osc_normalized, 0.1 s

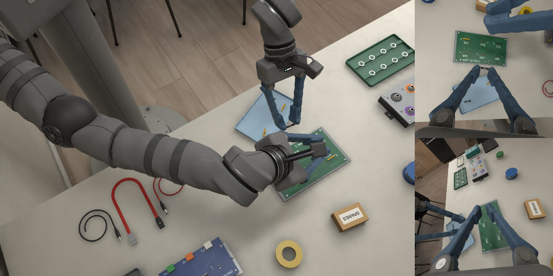R 754 57 132, 24 77 -59, 86 -45 -24, 12. L 659 99 88, 39 -26 -88, -44 -90 8, 20. Camera 811 -296 811, -34 31 -89, 78 61 -9

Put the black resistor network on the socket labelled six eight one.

[-0.021, 0.005, 0.014, 0.047, 0.101, -0.022, 0.81, 0.044, -0.022, 0.022, -0.044, -0.095, -0.025, 0.84]
